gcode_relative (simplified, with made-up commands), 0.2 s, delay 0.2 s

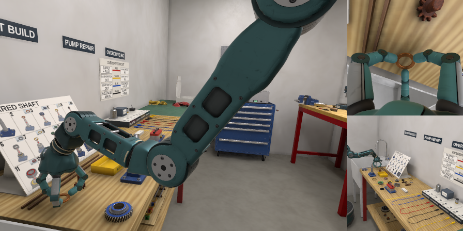R 566 182 23, 4 1 -100, -86 -51 -4, 38, tips 0 -27 136, 24 14 137, -24 14 136. Base. Camera -26 355 381, 67 -71 -19, -72 -69 4

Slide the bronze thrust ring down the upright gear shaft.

G91 G1 X1.0 Y-26.4 Z30.0 A1.3 B-6.7 C-0.1 S22.8
